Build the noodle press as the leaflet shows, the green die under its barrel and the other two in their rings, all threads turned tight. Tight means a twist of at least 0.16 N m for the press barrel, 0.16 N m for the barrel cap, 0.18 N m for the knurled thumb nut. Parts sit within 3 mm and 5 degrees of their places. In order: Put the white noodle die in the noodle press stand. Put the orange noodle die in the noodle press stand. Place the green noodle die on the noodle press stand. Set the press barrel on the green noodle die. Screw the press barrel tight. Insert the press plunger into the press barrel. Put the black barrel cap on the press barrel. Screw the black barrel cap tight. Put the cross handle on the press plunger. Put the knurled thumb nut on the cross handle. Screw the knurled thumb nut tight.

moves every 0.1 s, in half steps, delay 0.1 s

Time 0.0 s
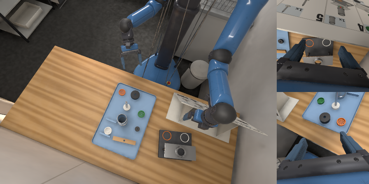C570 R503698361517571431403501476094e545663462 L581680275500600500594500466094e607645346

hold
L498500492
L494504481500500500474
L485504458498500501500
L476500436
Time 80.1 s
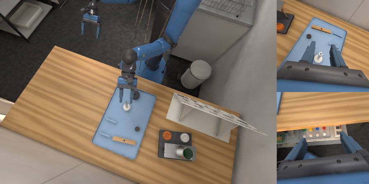C570 R432704421481571432404501528094e518669487 L495685301493564424400500509042e558674393

L501548496
L500556497
L500554500
L501546501500500500460
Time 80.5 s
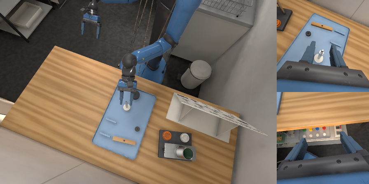C570 R432704421481571432404501528094e518669487 L494696300493564424400500509042e560674394

L501532501500500500460
L500516500500500500460
L500506500
hold
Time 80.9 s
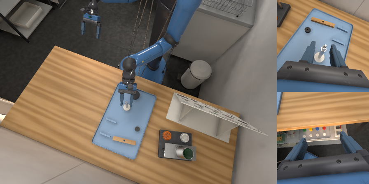C570 R432704421481571432404501528094e518669487 L495702300493564424400500509036e560674395

L500500500500500500471
hold
hold
hold
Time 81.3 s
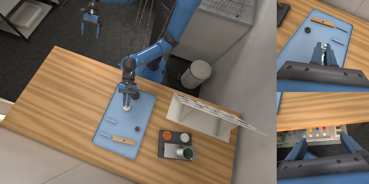C570 R432704421481571432404501528094e518669487 L495702300493564423400500509013e560674395

hold
L500490500
L503476497
L511458488500496500500
L523446475500492500500
L544434453501488501500
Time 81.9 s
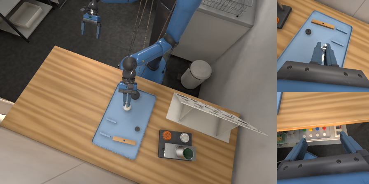C570 R431704421481571432404501528094e518669487 L496696298494565424400500507013e559674393

L564426434503482500500
L575426422501478499500
L579430418499478499500
L582432418499480499500
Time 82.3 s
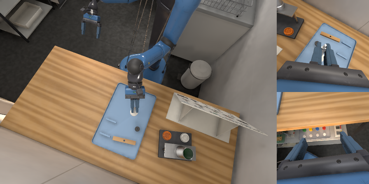C570 R432704421481571432404501528094e518669487 L511680283505566425400500494013e552673384

L582432421499480499500
L584432422499480499500
L585434423499480499500
L585434423499480499500
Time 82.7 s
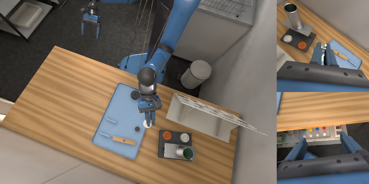C570 R431704421481571432404501528094e518669487 L529666266516565426402501479013e549669368

L587434425499480499500
L589434425499482499500
L589440428499482499500
L581454436497484500500
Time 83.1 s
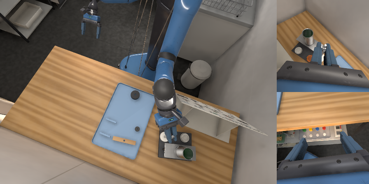C570 R431704421481571432404501528094e518669487 L549652249527565429406501465013e550661350

L568470448497488500500
L548488466
L529500481499496501500
L511504494
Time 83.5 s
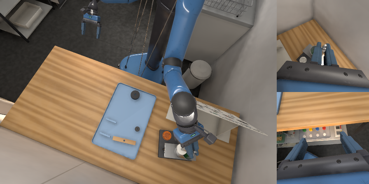C570 R432704421481571432404500528094e518669487 L562647239532564431409501458013e553657343

L500500500500500500500
hold
L499498501
hold
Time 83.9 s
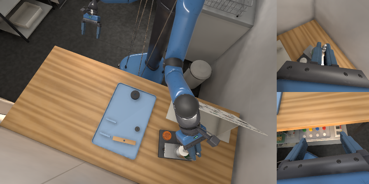C570 R431704421481571432404501528094e518669487 L563647238533564431409500458013e553657343

hold
hold
L500500500
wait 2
L500498503
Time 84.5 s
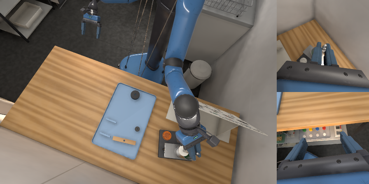C570 R432704421481571432404501528094e518669487 L563648238533564431409500458013e553657343

hold
L506498497
L515500492
L524500489
L528500488499500499500
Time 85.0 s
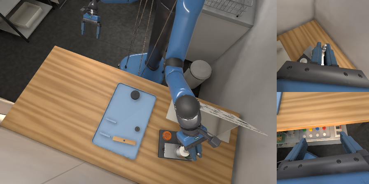C570 R431704421481571432404501528094e518669487 L565648237532564431409500458013e554656342

L524500489
L514502494
L506504497
L501510501
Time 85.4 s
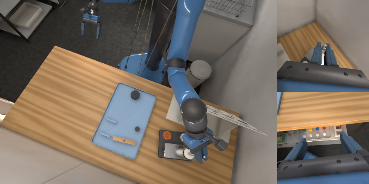C570 R432704421481571432404500528094e518669487 L570648235533564430409500458013e556656341

L500516503
L499520501
L500528500
L500536500
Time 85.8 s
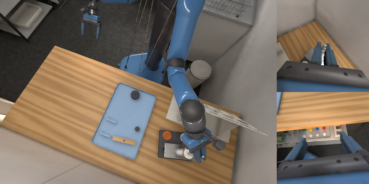C570 R431704421481571432404501528094e518669487 L569653235533564430409500458013e556658344

L501542501
L500546503
L500546503
L499542501
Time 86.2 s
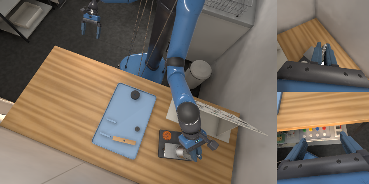C570 R432704421481571432404501528094e518669487 L570663235533564430409500458013e557660348

L499536501
L501526501
L501518501
L500510500
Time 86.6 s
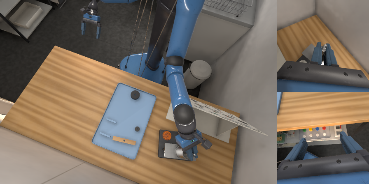C570 R432704421481571432404501528094e518669487 L570670235533564430409500458013e557662350

L499504501
hold
hold
hold
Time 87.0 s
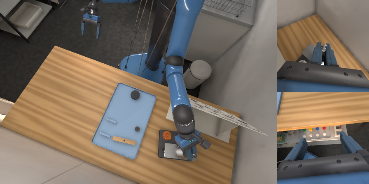C570 R432704421481571432404501528094e518669487 L570671235533564430409500458013e557662350

L501500501500500500513
hold
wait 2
L500500500
hold
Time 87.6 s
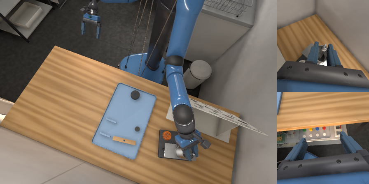C570 R432704421481571432404501528094e518669487 L570671235533564430409500458026e557662350

hold
L500500500
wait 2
L492492514502498504500
L478490532500492511540
L455500560501478525540
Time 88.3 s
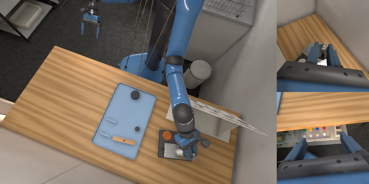C570 R432704421481571432404500528094e518669487 L567670238532565431411497455026e556663352

L435514584503466541540
L427526593506458546540
L428536592507454548534
L429544587506452546500
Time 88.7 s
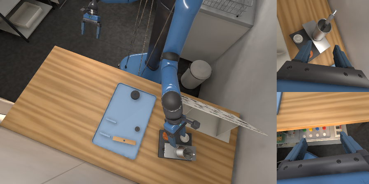C570 R431704421481571432404501528094e518669487 L552675257527577442433472431077e553667361

L431548586506450544500
L432550587509448541500
L435552587510446539500
L438554587508442538500
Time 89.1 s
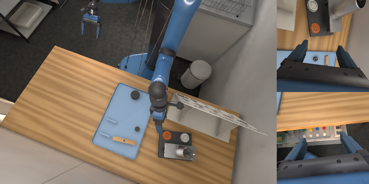C570 R432704421481571432404500528094e518669487 L537686276522587456475461411082e551670370

L439554586510440536500
L441554587512440534500
L445552588514438532500
L447550590515436531500
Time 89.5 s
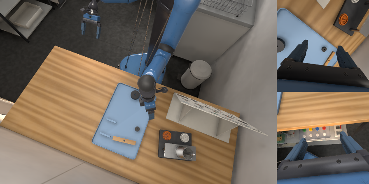C570 R431704421481571432404501528094e518669487 L524698295515595471528468409082e551672378

L448548591518436528500
L449548592521434525500
L452548589522436523500
L459550576520444519500
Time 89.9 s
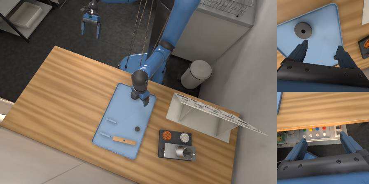C570 R431704421481571432404501528094e518669487 L513708315506599490572488432082e553673384

L470548559517456514500
L482540537512472508500
L492528517506486505500
L496514507
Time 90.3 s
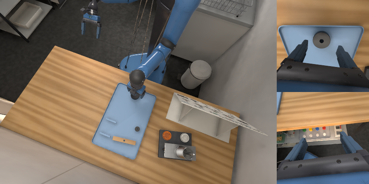C570 R432704421481571432404501528094e518669487 L509717324501600499586499450082e555673388

L500504503
hold
hold
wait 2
L500500497
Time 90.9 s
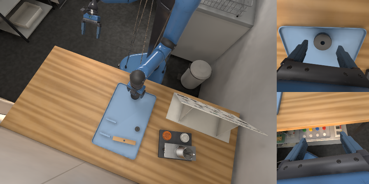C570 R432704421481571432404501528094e518669487 L509718324500600500587500450082e555673388

hold
hold
hold
L499510501
L499520501
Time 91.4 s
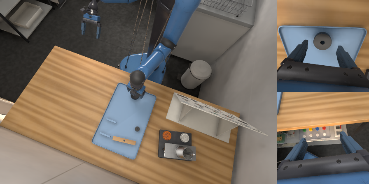C570 R432704421481571432404501528094e518669487 L509719324500600500587500450082e555673388

L500530500
L500536500
L500532500
L500526500500500500460
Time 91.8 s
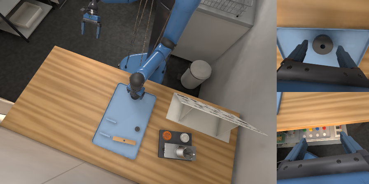C570 R432704421481571432404501528094e518669487 L509726324500600500587500450082e556673388

L500518500500500500460
L500510500500500500460
L499504501500500500460
L500500500500500500460
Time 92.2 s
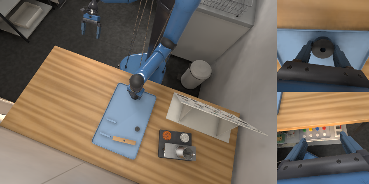C570 R432704421481571432404501528094e518669487 L508728324500600500587500450059e556673388

L500500500500500500490
L500500500500500500490
L500500500500500500490
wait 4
L500488500
L501476499
L504464490496496504500
L510454474490492507500
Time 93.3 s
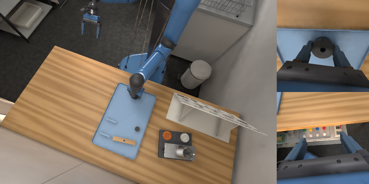C570 R431704421481571432404501528094e518669487 L509725324500600500587500450059e556673389

L526452445476482514500
L538452415464472521500
L546450404458470524500
L546450406458474521500
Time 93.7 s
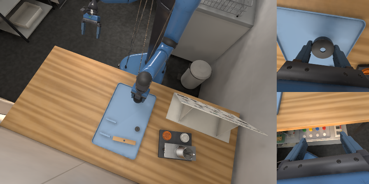C570 R431704421481571432404501528094e518669487 L515714310489597479593503464059e559674392

L536464429471484511500
L522482455486494503500
L509494478
hold
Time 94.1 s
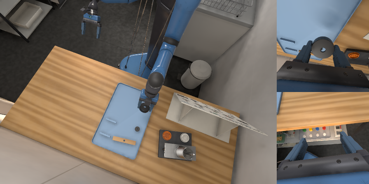C570 R432704421481571432404501528094e518669487 L522708296485591461596505473059e559674391

hold
hold
hold
hold
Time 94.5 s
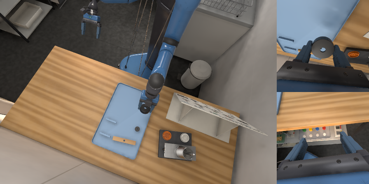C570 R432704421481571432404501528094e518669487 L522708296485591461596504473059e559674391

B502499496
B509494482
B517487465
B525482451
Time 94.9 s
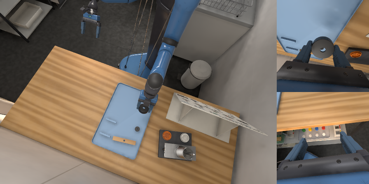C570 R429704425477571433405500532094e516669488 L514708297482591462595505469059e551674390

B529479442
B529477440
B526480447
B520485459
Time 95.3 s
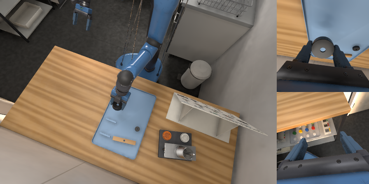C570 R408705444467571438412501547094e507669492 L471708304477591465588504453059e525674389

B511492475
hold
hold
hold
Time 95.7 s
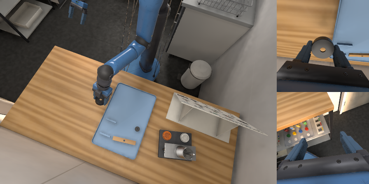C570 R404704453463571439415501553094e506669493 L457708308475591466585504448059e519674390

hold
hold
hold
hold
